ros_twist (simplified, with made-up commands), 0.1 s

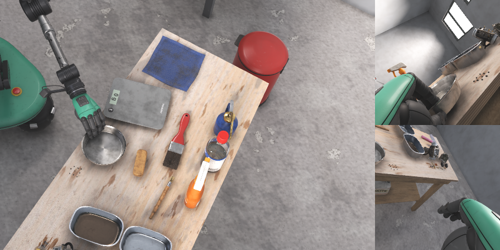R 423 83 938, 0 0 -100, 100 0 0, 96, tips 15 -12 123, 21 106 124, 4 106 125, -13 107 122, -28 104 102. L 591 386 745, 63 14 -77, -74 -19 -64, 0, tips 16 -40 122, 19 -52 125, 5 -50 124, -12 -51 122, -28 -59 109. Camera 1355 284 2385, -39 24 -89, 29 95 13

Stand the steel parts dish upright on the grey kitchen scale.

right_twist: {linear: {x: 0.000, y: 0.000, z: 0.000}, angular: {x: 0.00, y: 0.00, z: 0.00}}
right_gripper: {position: 0.096}
right_thumb: {thumb_x: 0.000, thumb_y: 0.000, thumb_z: 0.000}
right_index: {index_x: 0.000, index_y: 0.000, index_z: 0.000}
right_middle: {middle_x: 0.000, middle_y: 0.000, middle_z: 0.000}
right_ring: {ring_x: 0.000, ring_y: 0.000, ring_z: 0.000}
right_little: {little_x: 0.000, little_y: 0.000, little_z: 0.000}
left_twist: {linear: {x: 0.000, y: 0.000, z: 0.000}, angular: {x: 0.00, y: 0.00, z: 0.00}}
left_gripper: {position: 0.000}
left_thumb: {thumb_x: 0.000, thumb_y: 0.000, thumb_z: 0.000}
left_index: {index_x: 0.000, index_y: 0.000, index_z: 0.000}
left_middle: {middle_x: -0.001, middle_y: 0.010, middle_z: -0.006}
left_ring: {ring_x: 0.004, ring_y: 0.011, ring_z: -0.003}
left_little: {little_x: 0.000, little_y: 0.000, little_z: 0.000}
